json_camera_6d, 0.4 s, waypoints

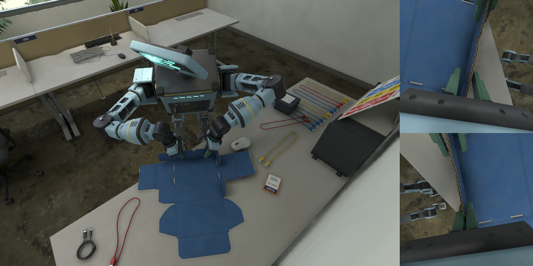R -95 119 1062, 38 60 70, 11 73 -68, 3. L 32 106 1066, -31 68 66, -12 -72 68, 27. Base. Camera 912, -4 -67 -74
{"right": {"position": [-0.095, 0.119, 1.062], "rotation": [0.918, -0.335, -0.210, 0.110, 0.727, -0.678], "gripper": 0.003}, "left": {"position": [0.032, 0.106, 1.066], "rotation": [-0.941, -0.131, -0.312, -0.124, -0.723, 0.680], "gripper": 0.027}, "base": [0.000, 0.000, 0.000]}

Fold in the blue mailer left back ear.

{"right": {"position": [-0.095, 0.121, 1.064], "rotation": [0.918, -0.335, -0.210, 0.110, 0.727, -0.678], "gripper": 0.000}, "left": {"position": [0.033, 0.106, 1.065], "rotation": [-0.940, -0.135, -0.313, -0.123, -0.722, 0.681], "gripper": 0.000}, "base": [0.000, 0.000, 0.000]}
